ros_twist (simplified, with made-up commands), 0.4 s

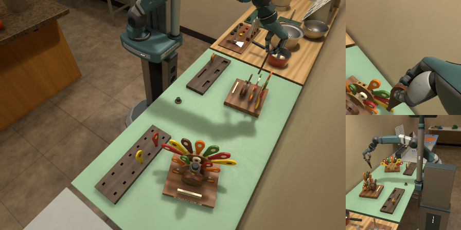R -45 711 364, 4 -1 -100, -17 98 -2, 2, tips 16 36 124, 21 54 125, 5 53 126. Base. Camera 847 828 920, -49 -36 -80, -60 80 1

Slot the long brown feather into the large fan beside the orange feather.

twist: {linear: {x: 0.003, y: 0.000, z: 0.001}, angular: {x: 0.00, y: 0.00, z: 0.00}}
gripper: {position: 0.000}
thumb: {thumb_x: 0.000, thumb_y: 0.000, thumb_z: 0.000}
index: {index_x: 0.000, index_y: 0.000, index_z: 0.000}
middle: {middle_x: 0.000, middle_y: 0.000, middle_z: 0.000}
cmd_vel: {linear: {x: -0.166, y: -0.004}, angular: {z: 0.115}}
